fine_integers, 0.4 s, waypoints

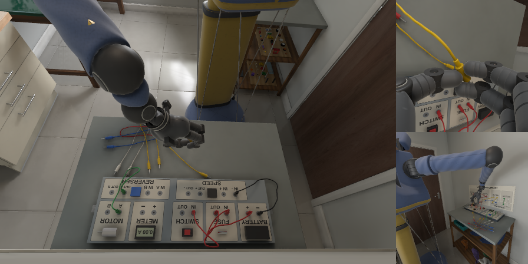R 662 -397 205, -4 48 -87, 16 87 47, 0, tips 0 -11 159, 15 11 161, -15 1 157. Base. Camera 961 -482 793, -49 17 -86, 21 97 8
66170,-39703,20496,-2217,-29635,-7596,0,0,-1103,15926,1517,1106,16093,-1517,136,15734,0,0,0

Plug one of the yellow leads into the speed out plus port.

69655,-38801,19664,-8802,-26703,-8441,0,0,-317,15439,1517,-294,15197,-1517,-124,15565,3,4,3
